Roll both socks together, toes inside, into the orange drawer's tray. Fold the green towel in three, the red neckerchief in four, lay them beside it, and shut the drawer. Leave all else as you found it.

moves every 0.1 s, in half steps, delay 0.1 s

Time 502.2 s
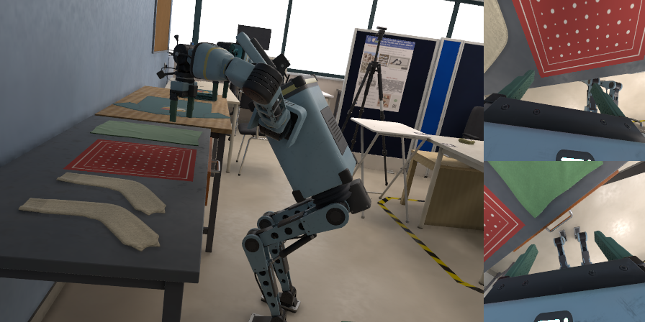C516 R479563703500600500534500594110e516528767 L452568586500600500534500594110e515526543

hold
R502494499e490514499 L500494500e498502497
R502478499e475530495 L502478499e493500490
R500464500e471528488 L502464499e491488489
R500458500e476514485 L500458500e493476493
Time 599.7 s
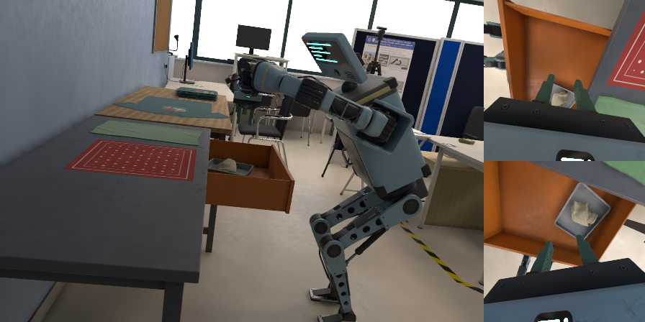C516 R506577707500600500438500578046e555539764 L508578649500600500400500496038e562534596

R500500500501408502500e500500500 L500498500500500500503
R498500501501408502500
R500500500501414502500
R500502500501448502500
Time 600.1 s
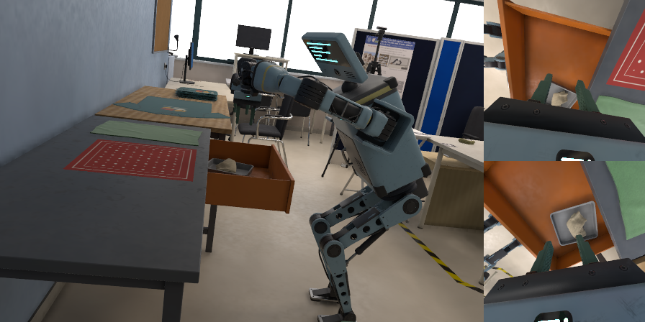C516 R506577707500600500402500519046e554540763 L508577650500600500400500496046e562534596

R500500500500482500500
hold
hold
hold
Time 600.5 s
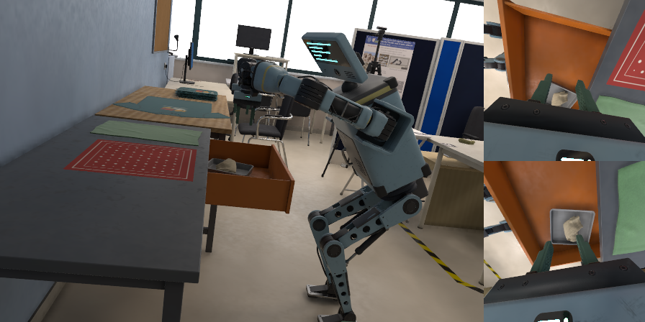C516 R506577707500600500400500496046e554541763 L508578650500600500400500496046e562534596

B505497500
B514491500
B525485501
B535479501
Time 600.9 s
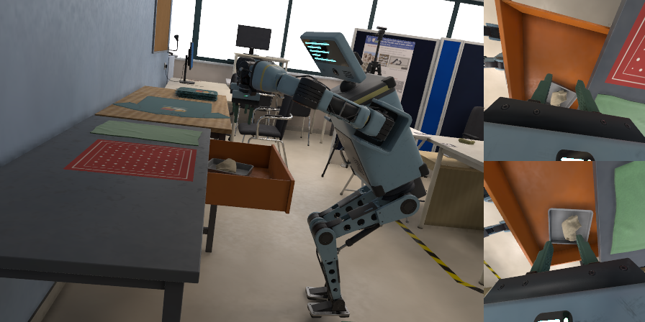C516 R503577709500600500400500496046e552541765 L505577651500600500400500496046e560534598

B542474501
B548470501
B552468502
B554467502
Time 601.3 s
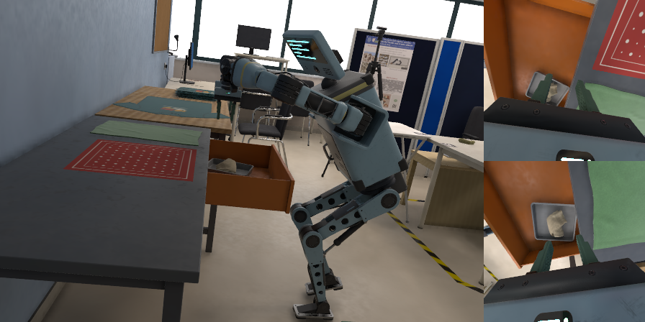C516 R483577720500600500400500496046e533541775 L485577662500600500400500496046e542534607

B554467501
B552468501
B549470501
B543474501
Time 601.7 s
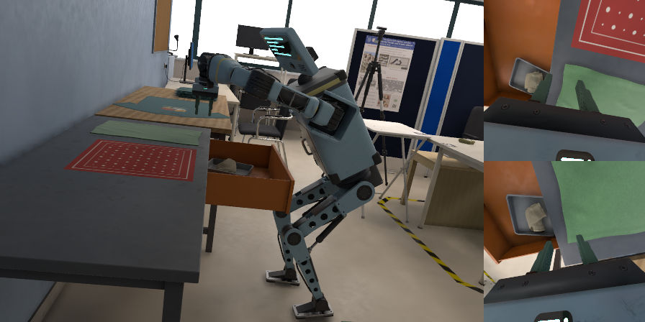C516 R458578733500600500400500495046e509541788 L461578675500600500400500495046e518534621

B537478501
B528483501
B518489501
B508495500
